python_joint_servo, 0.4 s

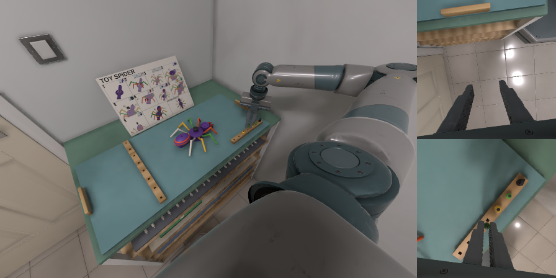R joints 72 92 -81 117 -94 81 84, 409 -555 869, 1 0 -100, -85 -53 0, 11. L joints 83 65 -81 118 89 -94 -34, 510 362 928, 0 -1 -100, -100 -6 0, 50. Torso joints 666. Base. Head -39 49. Camera 114 -50 1388, 51 -41 -76, -63 -78 0
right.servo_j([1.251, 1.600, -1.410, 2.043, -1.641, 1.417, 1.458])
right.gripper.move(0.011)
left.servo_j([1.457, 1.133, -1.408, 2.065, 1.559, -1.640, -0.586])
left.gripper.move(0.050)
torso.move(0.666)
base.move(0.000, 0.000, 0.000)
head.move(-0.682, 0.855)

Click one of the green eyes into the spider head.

right.servo_j([1.322, 1.449, -1.332, 2.050, -1.610, 1.577, 1.437])
right.gripper.move(0.000)
left.servo_j([1.457, 1.132, -1.408, 2.063, 1.559, -1.640, -0.587])
head.move(-0.679, 0.856)
